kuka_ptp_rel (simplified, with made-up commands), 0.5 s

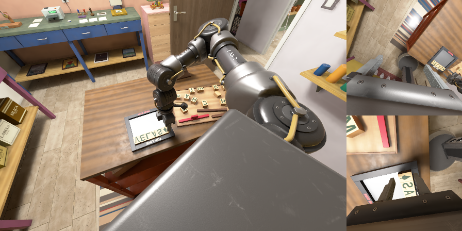R joints 93 43 -113 128 -72 -11 104, 384 -276 933, 1 0 -100, -93 35 -1, 49. L joints 137 6 -143 61 -80 62 127, 584 238 1314, 1 0 -100, 0 -100 0, 110. Torso joints 798. Base. Head -43 53. Camera 88 -50 1489, 45 -41 -79, -68 -73 -1

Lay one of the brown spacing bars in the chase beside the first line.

R: PTP_REL {A1 3.40, A2 17.98, A3 -3.53, A4 1.74, A5 -0.14, A6 0.24, A7 -10.22}
R: GRIP(23.5)
L: PTP_REL {A1 -0.03, A2 0.16, A3 0.00, A4 0.04, A5 0.04, A6 -0.07, A7 -0.05}
